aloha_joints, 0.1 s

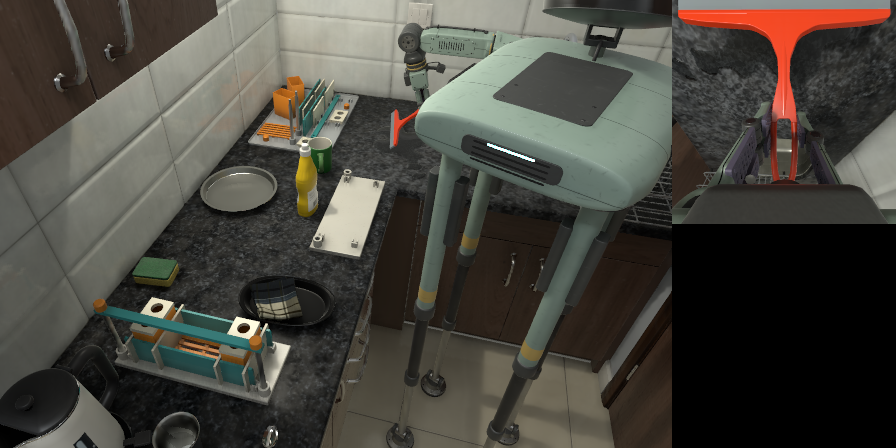R joints -33 112 -96 78 108 -106 -13, 436 503 139, 18 -24 -95, 85 53 2, 28. Torso joints 613. Base. Camera -911 -192 907, 59 47 -65, 63 -78 0
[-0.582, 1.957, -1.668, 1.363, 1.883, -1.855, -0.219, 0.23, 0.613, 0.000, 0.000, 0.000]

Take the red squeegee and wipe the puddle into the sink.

[-0.734, 1.900, -1.723, 1.161, 1.877, -1.825, -0.164, 0.00, 0.613, 0.000, 0.000, 0.000]
